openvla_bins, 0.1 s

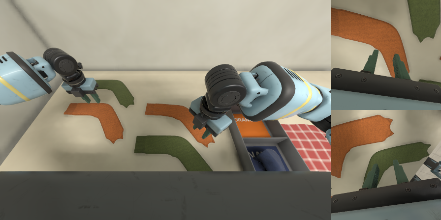R 125 73 428, 0 60 80, 57 66 -49, 35. L -343 -46 572, 0 54 84, 100 0 1, 36. Base. Head 0 54. Camera 1346, 0 -59 -81

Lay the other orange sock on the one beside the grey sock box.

120 131 123 128 128 128 80 112 126 129 123 128 128 84 128 128 128 128 128
